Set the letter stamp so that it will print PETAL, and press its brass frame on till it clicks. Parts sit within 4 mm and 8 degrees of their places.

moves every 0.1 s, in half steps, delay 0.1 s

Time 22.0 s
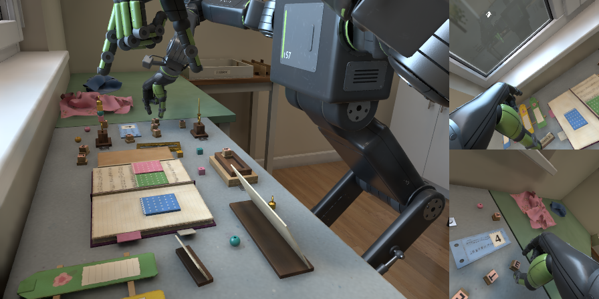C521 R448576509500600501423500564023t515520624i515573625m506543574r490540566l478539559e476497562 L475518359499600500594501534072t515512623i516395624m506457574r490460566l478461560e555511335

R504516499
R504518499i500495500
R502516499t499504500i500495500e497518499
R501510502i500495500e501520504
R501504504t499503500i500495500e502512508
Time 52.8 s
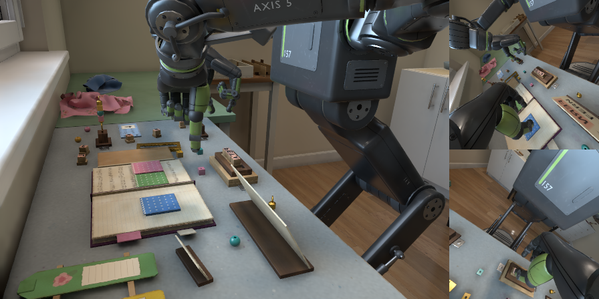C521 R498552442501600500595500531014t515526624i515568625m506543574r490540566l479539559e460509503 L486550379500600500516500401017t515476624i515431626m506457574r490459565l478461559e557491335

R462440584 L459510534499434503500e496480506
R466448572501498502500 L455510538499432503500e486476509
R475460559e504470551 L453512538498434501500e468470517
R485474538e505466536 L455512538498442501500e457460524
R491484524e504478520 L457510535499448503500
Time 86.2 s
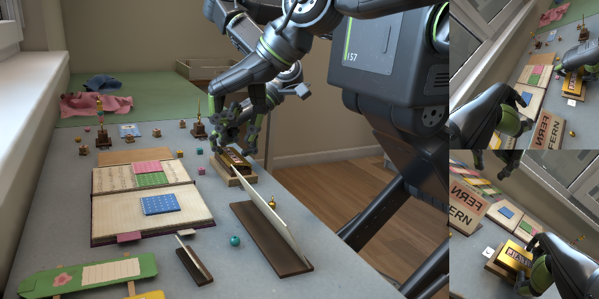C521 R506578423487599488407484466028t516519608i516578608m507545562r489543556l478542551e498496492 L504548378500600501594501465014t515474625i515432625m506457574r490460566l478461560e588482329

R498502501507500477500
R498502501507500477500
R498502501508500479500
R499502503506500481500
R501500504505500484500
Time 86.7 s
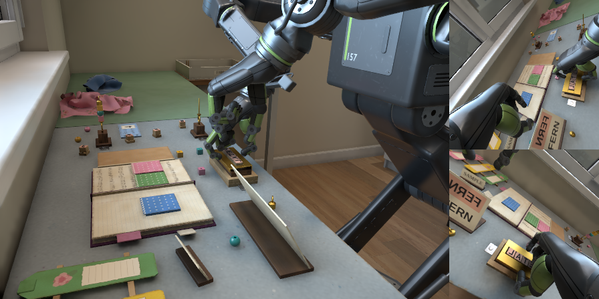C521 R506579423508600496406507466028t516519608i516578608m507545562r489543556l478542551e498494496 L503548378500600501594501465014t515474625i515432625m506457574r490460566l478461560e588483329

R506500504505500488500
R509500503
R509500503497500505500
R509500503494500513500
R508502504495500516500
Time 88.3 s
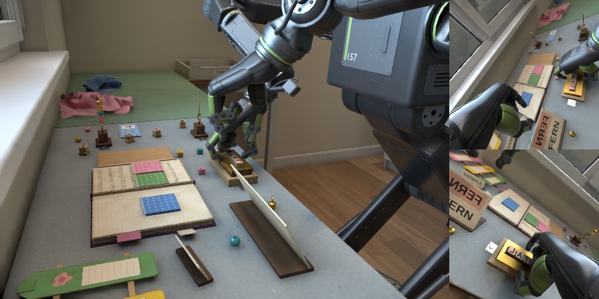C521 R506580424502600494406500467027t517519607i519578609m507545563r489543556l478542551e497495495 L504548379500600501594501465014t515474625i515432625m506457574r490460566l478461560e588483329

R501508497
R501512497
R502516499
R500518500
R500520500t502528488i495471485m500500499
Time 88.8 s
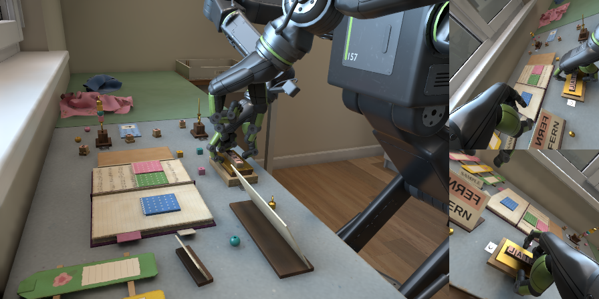C521 R507581424502600493405500469027t517520607i526579609m507545563r489543556l478542551e497496495 L504548379499600501594501465014t515474625i515432625m506457574r490460566l478461560e588483329

R499524498
R498528501
R494530508
R494534508t507526491
R494536508
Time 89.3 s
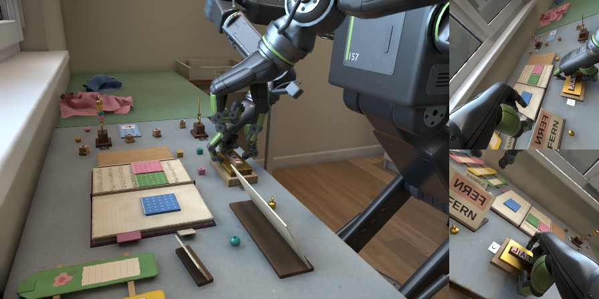C521 R507581423501600492406498465027t512521605i518581607m507545562r489543556l478542551e497497495 L504547379499600501594501465014t515474625i515432625m506457574r490460566l478461560e588483329

R494540508
R494544508
R496500499500500500500
hold
R496504499
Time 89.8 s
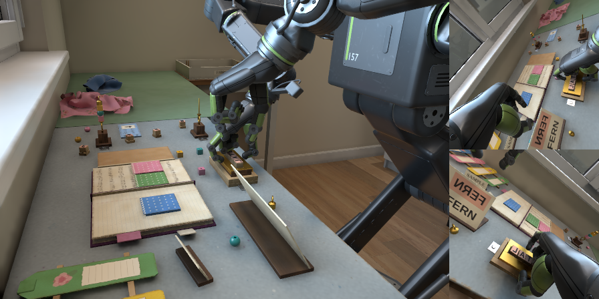C521 R507581423501600493406499465027t512520607i518580608m507545562r489543556l478542551e497496495 L504548378500600501594501465014t515474625i515432625m506457574r490460566l478461560e588483329

hold
hold
hold
Rt503515496i501483495
R496504501t501500500i500499500
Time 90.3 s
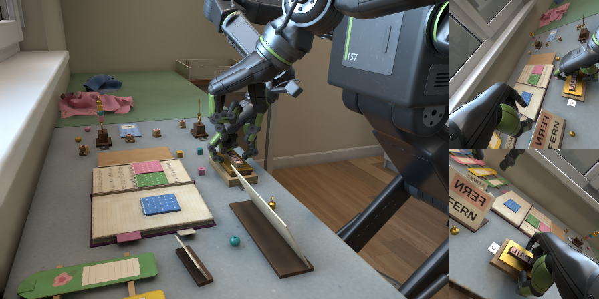C521 R507581422502600493406499465027t512520607i518579608m507545562r489543556l478542551e497496495 L504548379499600501594501465014t515474625i515432625m506457574r490460566l478461560e588483329

Rt500498500i500502503
Rt499496503i500505507
Rt498492509i499510514m500499503r500499502l500499501
Rt500488513m500499506r500500504l501498505
Rt502491510i498502504m500500507r500499505l500499503
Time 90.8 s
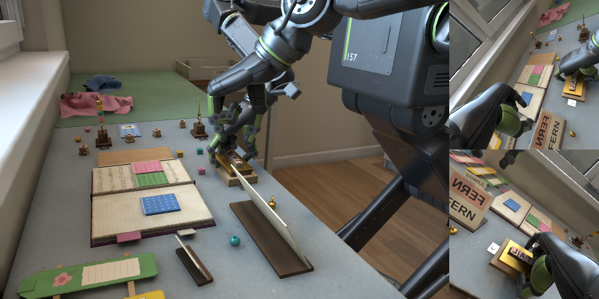C521 R506581422501600492406499465037t511513612i517587619m507544564r490542557l478542552e497497494 L503548378500600501594501465014t515474625i515432625m506457574r490460566l478461560e588483329

Rt503495505m500500506r500499503l501498505
R506504504t504493502i499498498m499500506r501497504l500500503
R503504503t504495500
R501490502t502499499m500500503r500498503l501500502
R501478504t501501499r500500502l501500501
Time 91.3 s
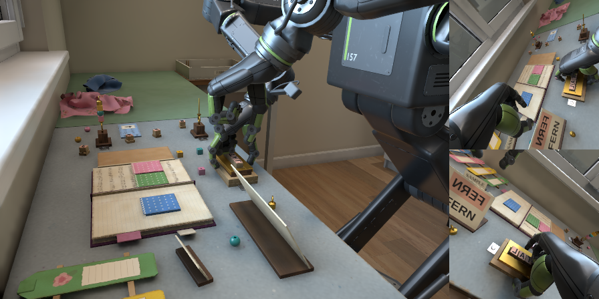C521 R507581422501600492406499465044t515506619i515587620m506544573r490540563l478540557e497497494 L503548378500600501594501465014t515474625i515432625m506457574r490460566l478461560e588483329

R502458506
R502438512r500501501l500499501
R502418525r500501501
R502408537
R502416544 L501498504
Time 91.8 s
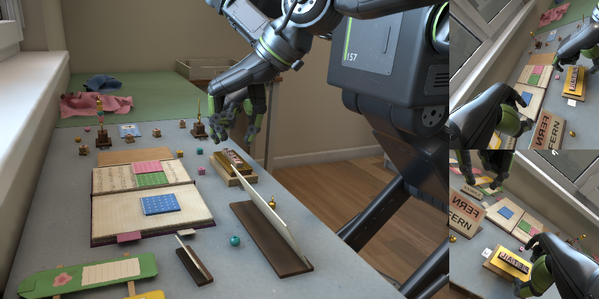C521 R507565426501600492406498466043t515507618i515587620m507544574r490540565l478539559e498488500 L503548378500600501594501465014t515474625i515432625m506457574r490460566l478461560e588482329

R502432544
R500454534
R500472521
R501486508e506486511
hold
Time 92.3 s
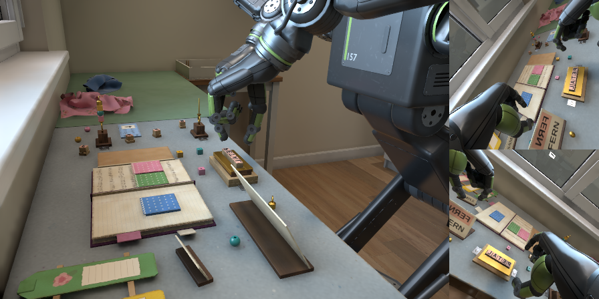C521 R507552434501600492406498466043t515507618i515587620m507544574r490540566l478539559e502477514 L503548379500600501594501465014t515474625i515432625m506457574r490460566l478461560e588483329

hold
hold
hold
hold
hold
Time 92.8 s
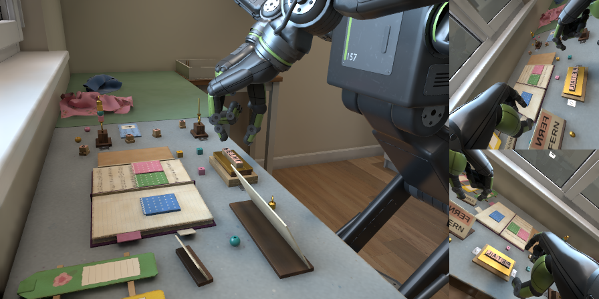C521 R506552434501600492406498466043t515507618i515587620m507544574r490540566l478539559e502476514 L503548379500600501594501465014t515474625i515432625m506457574r490460566l478461560e588482329

hold
hold
hold
hold
hold
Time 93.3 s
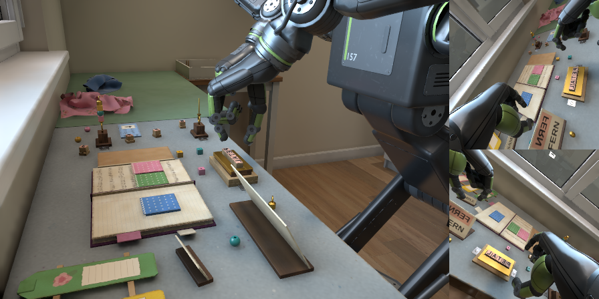C521 R506552434501600492406498466043t515507618i515587620m507544574r490540566l478539559e502476514 L503548379500600501594501465014t515474625i515432625m506457574r490460566l478461560e588482329

done
